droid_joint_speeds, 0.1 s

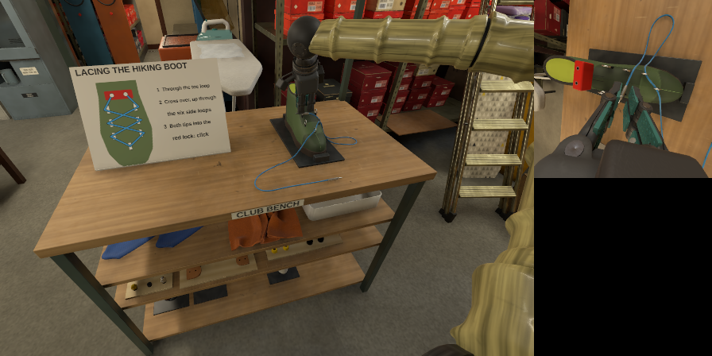R joints 134 55 54 104 -94 -81 148, 789 -411 153, 37 -28 -89, -88 19 -43, 15. Torso joints 412. Camera 130 -31 471, 72 -28 -63, -36 -93 0

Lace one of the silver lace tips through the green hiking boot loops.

[-0.22, 0.06, 0.28, -0.17, 0.44, 0.19, -0.20, 0.87, 0.001]
